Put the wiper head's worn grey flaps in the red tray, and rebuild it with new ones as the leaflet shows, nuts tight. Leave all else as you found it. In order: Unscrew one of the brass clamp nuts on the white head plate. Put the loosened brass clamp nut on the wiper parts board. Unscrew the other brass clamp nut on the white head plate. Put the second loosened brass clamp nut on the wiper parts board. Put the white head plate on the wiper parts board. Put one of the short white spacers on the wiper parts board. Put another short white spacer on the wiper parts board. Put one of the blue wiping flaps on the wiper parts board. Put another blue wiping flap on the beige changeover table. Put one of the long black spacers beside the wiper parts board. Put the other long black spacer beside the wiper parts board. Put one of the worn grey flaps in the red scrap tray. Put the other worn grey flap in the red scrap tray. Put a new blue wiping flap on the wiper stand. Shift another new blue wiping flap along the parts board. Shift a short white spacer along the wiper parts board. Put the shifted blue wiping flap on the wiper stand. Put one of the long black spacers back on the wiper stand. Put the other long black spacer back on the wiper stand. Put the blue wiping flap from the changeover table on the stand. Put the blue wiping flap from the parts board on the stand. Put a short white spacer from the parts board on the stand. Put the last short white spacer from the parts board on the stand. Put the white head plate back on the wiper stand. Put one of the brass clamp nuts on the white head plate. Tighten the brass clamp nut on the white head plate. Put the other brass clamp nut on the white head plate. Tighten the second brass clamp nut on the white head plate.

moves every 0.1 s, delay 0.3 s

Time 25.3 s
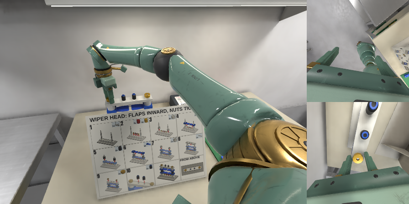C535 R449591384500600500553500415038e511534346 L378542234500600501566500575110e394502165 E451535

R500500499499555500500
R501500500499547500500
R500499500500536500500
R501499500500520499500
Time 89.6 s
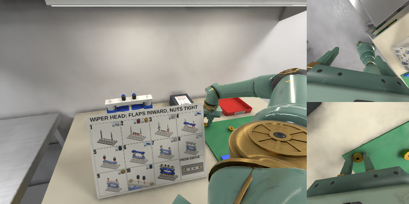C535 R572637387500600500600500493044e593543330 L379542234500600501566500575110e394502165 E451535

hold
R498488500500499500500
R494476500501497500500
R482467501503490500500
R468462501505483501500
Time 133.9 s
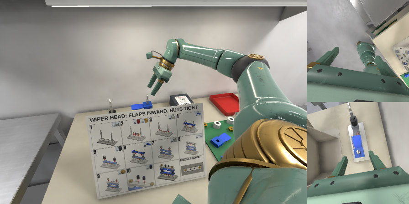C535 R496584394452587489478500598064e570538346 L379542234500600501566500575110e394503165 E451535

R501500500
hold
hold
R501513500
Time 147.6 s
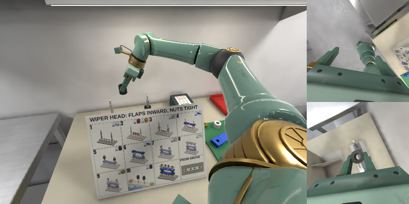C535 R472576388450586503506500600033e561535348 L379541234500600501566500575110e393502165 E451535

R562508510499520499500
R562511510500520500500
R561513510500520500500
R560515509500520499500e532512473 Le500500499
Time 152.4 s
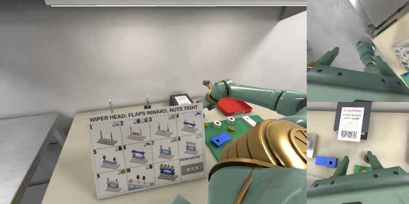C535 R557616401471587541581500559056e604552316 L379542234500600501566500575110e393503165 E451535

R445468493499472501500
R445469493500472501500
R446471492500472500500
R446471492500472500500
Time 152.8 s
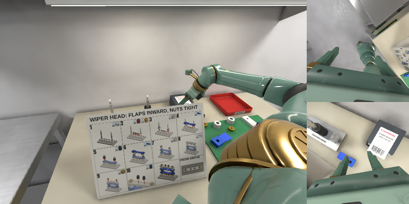C535 R536604399459587528555500583056e600549322 L379542234500600501566500575110e393503165 E451535

R447472492500472501500
R449475492500473501500
R452478493500475500500
R463486494500480500500
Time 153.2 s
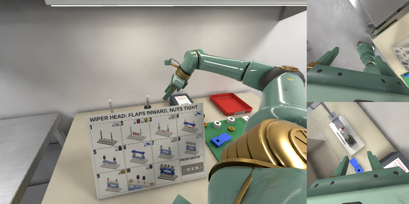C535 R513591396451587508516500599056e588543335 L379542234500600501566500575110e394502165 E451535

R475493496500486501500
R489498498
R498499499
R501499499500500500500
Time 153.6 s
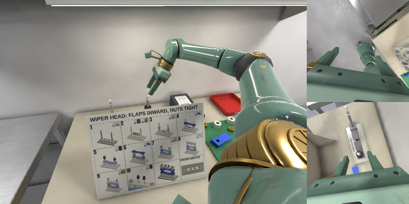C535 R493583393451587490480500598056e570536346 L379542234500600501566500575110e394502165 E451535

hold
R500500500
hold
hold
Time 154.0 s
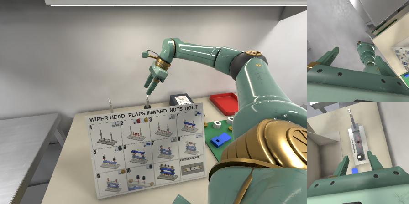C535 R493583393451586489479501598056e569536346 L379542234500600501566500575110e393503165 E451535

hold
R500511500
R500523500e500502501
R500535500
R500542501
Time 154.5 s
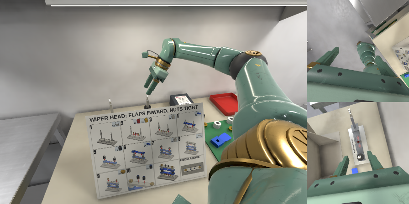C535 R492584393451586489479500598056e569536346 L379542234500600501566500575110e393503165 E451535

R501544500
R501540500
R500530500
R500520499
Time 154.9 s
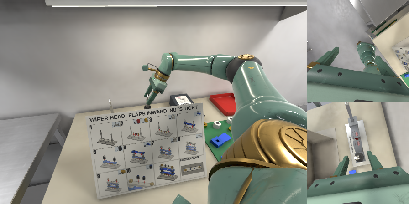C535 R492603393451587489479501598056e567540347 L378542234500600501566500575110e393503165 E451535

R500510499
R501503500
hold
R501499500501500500460
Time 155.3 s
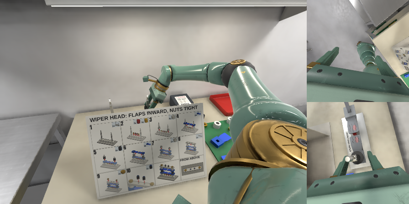C535 R492612393451587489479501598056e565543347 L378542234500600501566500575110e393503165 E451535

R500499500500500500460
R500500500500500500461
hold
hold
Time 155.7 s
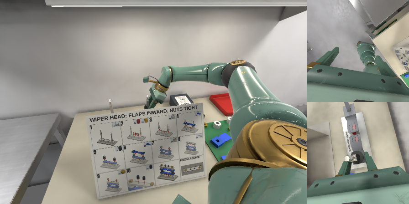C535 R493612393451587489479500598034e565543347 L378542234500600501566500575110e393503165 E451535

hold
R500488500
R500475500
R500463500
R500456500
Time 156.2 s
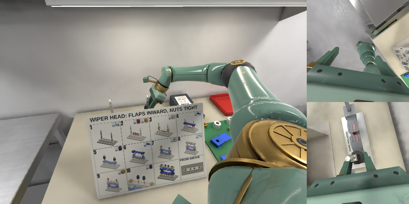C535 R492612393451587489479500598033e565543348 L378542234500600501566500575110e393503165 E451535

R500452500
R501452500
R502456500e501486499 Le500501500
R505462499500499500500
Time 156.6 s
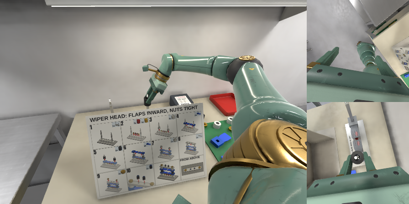C535 R492596393451587490479500598033e568540346 L378542234500600501566500575110e393503165 E451535

R515476497500497500500
R527493495500495500500
R538512493500493500500
R545525491500492500500
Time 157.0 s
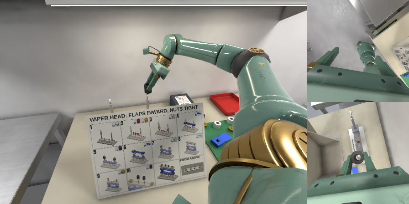C535 R494578393451586489478500598033e569534345 L379542234500600501566500575110e394503165 E451535

R547533491499492500500
R547536491499492499500
R545537492500492499500
R545539492500492500500
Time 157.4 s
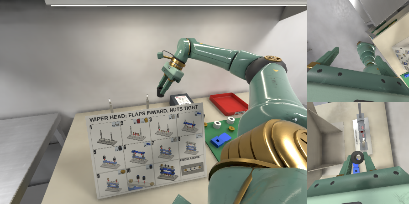C535 R511585390452586485468499595033e579538341 L379542234500600501566500575110e393503165 E451535

R545540492500492500500
R544540492500492500500
R542538492500493500500
R539534493500494499500
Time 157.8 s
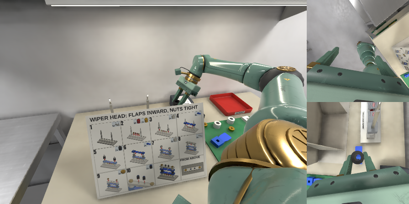C535 R534604385455586478455500590033e589544334 L379542234500600501566500575110e393503165 E451535

R530525494500495499500
R520517496500496500500
R510508498
hold
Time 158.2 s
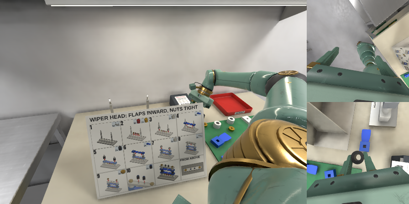C535 R549618382457586474448500585033e591545332 L379542234500600501566500575110e393503165 E451535

hold
hold
hold
hold
hold
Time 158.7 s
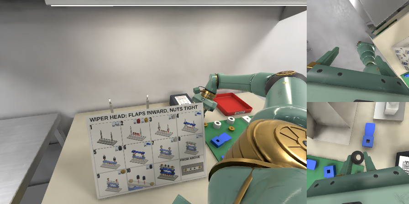C535 R552621382458586472446500584033e591545332 L379542234500600501566500575110e393503165 E451535

R499500500
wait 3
R501509499
R501519499
R500525500
R500526500
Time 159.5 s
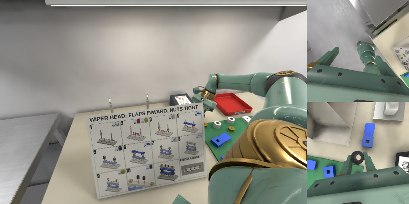C535 R552621382458586472446500584033e591545332 L379542234500600501566500575110e393503165 E451535

R500522500
R501516500
R501508500
hold
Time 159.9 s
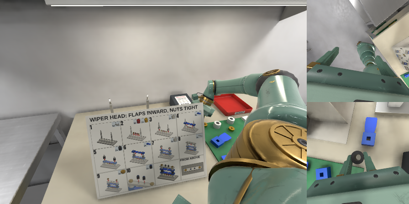C535 R552631382458586472445500584033e586546336 L379542234500600501566500575110e393503165 E451535

hold
hold
R501502500501500500523
hold
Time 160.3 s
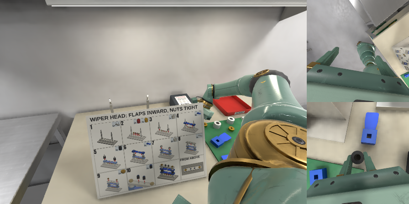C535 R552635382458586472446500584033e584547338 L379542234500600501566500575110e394503165 E451535

hold
hold
R500499499
hold
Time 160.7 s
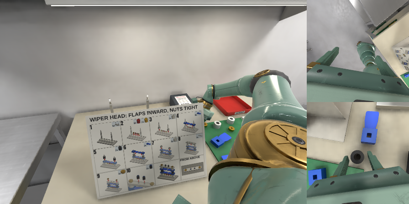C535 R552635382458587473446500584056e584547338 L379542234500600501566500575110e393503164 E451535

hold
R500488500
R498473499
R491459499
R483450500499501500500
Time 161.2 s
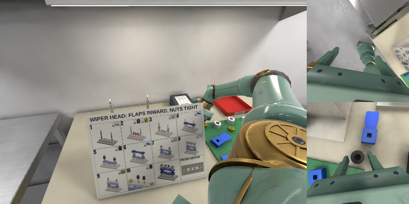C535 R552635382458587473445500584056e585546337 L379542234500600501566500575110e393503165 E451535

R475447500499502500500
R467448500500503500500
R461452500500504500500
R455456499499504500505
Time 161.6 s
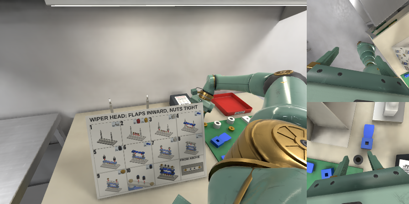C535 R548619382458587473446500584056e591545332 L379542234500600501566500575110e393503165 E451535

R450462499499505500500
R447466500499505500500
R445471500500505500500
R443476500500506500500
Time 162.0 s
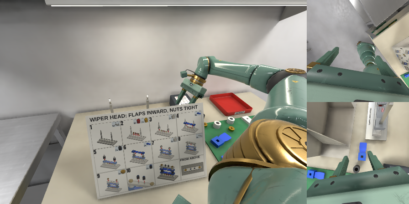C535 R529596382456587476452500588061e589543334 L379542234500600501566500575110e393503165 E451535

R440480500500506501500
R440484500500506501503
R439488500500506501500
R439491500500506501500
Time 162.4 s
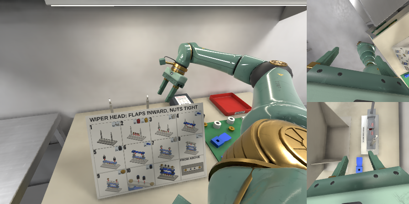C535 R505585383455587480460501592061e577539342 L379542234500600501566500575110e393503165 E451535

R438495501500507501500
R438499501500507500500
R441504501501506500500
R446507500501506501500
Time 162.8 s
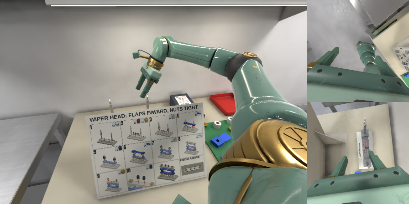C535 R478580383453587484469501595064e559537349 L379542234500600501566500575110e394503165 E451535

R459508500501505501500
R473508501
R488505501
R497501501
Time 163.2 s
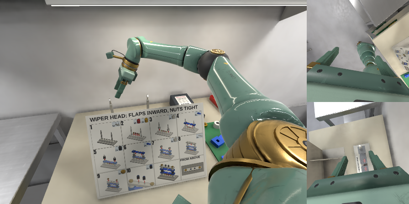C535 R454581383452587488477501597064e540537352 L379542234500600501566500575110e394503165 E451535

hold
R501500500500501500500
hold
hold
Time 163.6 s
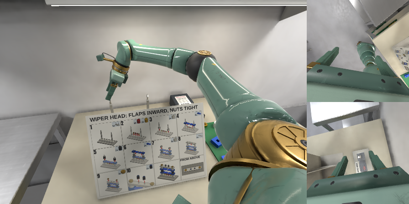C535 R449583384451587489478500598064e537537352 L379542234500600501566500575110e394503165 E451535

hold
hold
hold
R501499500
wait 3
R500510499
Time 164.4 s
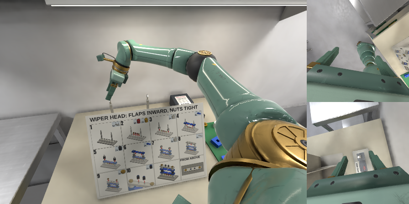C535 R449583384451587489479500598064e537537352 L379542234500600501566500575110e394503165 E451535

R500522499
R501533500
R501540500e499515500
R500543500e498516499
R500543500
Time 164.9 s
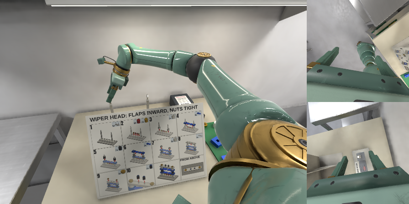C535 R449588384451587489479500598064e537539352 L379542234500600501566500575110e394503165 E451535

R501542500
R500537500
R500528500
R501519500
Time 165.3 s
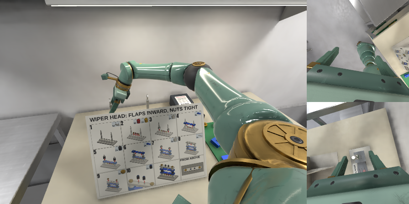C535 R449609384452587489479500598064e535549351 L379542234500600501566500575110e394503165 E451535

R501509500
hold
hold
R500499499500500501460
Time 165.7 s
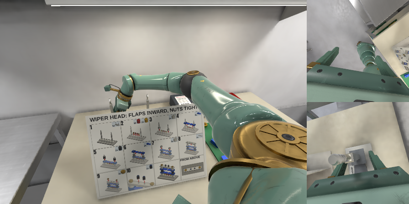C535 R449619384452587489479500598064e534553351 L379542234500600501566500575110e394503165 E451535

R500499499500500501460
R501500500500500500460
R500499500500500500490
R500499500500500500490
